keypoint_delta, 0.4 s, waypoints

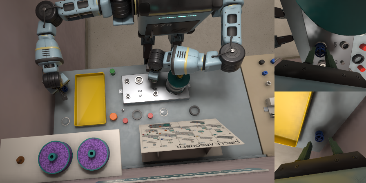R -449 1078 379, -18 96 19, -72 0 -70, 56. L 68 1053 423, 1 100 -1, -27 -1 -96, 32. Base. Camera 1133, -2 95 31, 100 2 0

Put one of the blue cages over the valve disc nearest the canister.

R500500500 L499502497503501509498501492 B500500500
